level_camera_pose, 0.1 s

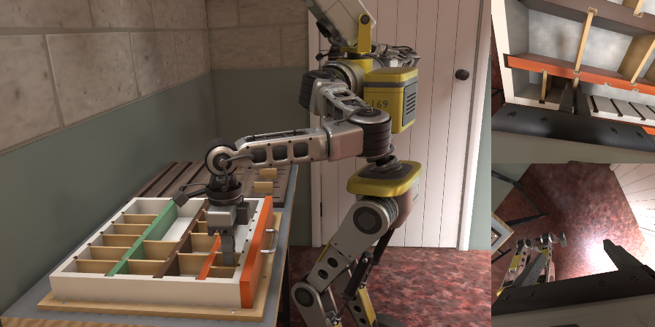R 354 245 1717, 0 100 0, 58 0 82, 110. L -59 423 742, 0 100 0, 17 0 98, 5. Base. Camera 455, -2 30 95, 100 6 0
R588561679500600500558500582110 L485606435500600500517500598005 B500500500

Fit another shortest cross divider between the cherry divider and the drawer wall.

L485607435500600500517500598000
